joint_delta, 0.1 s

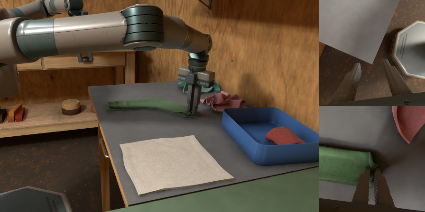R joints 104 44 -115 79 -75 77 8, 690 -364 816, -1 3 -100, 39 -92 -4, 10. L joints 106 53 -88 135 104 -79 13, 442 169 940, 9 -24 -97, -94 -34 0, 50. Torso joints 567. Base. Camera 76 -1135 1203, 48 80 -35, 86 -51 3

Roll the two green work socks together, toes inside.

R502499498511494497512497 B500500500
